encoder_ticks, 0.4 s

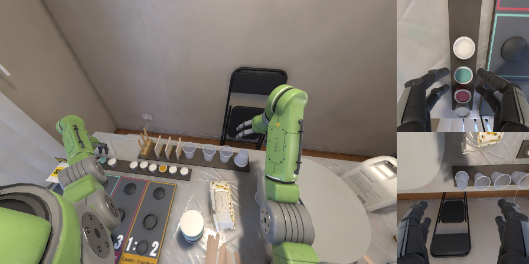R joints -3 -12 86 59 119 149 33, 553 -170 304, 34 2 -94, 0 100 2, 126, tips 18 -74 147, 18 74 147, -18 74 147, -18 -74 147. L joints 47 36 26 30 36 -112 -10, 474 613 71, 0 0 -100, -100 0 0, 52, tips 19 34 147, 18 -34 147, -18 -34 147, -18 33 147. Torso joints 688. Base. Camera 111 13 793, 65 9 -75, 14 -99 0
2011,1915,3025,2717,3405,3738,2419,126,18,-74,147,18,74,147,-18,74,147,-18,-74,147,2577,2458,2343,2387,2462,774,1932,52,19,34,147,18,-34,147,-18,-34,147,-18,33,147,688,0,0,2048

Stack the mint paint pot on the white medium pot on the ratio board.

2011,1916,3025,2717,3405,3738,2419,126,18,-74,147,18,74,147,-18,74,147,-18,-74,147,2580,2481,2285,2374,2429,841,1897,22,19,18,147,18,-19,147,-18,-18,147,-18,17,147,688,0,0,2048
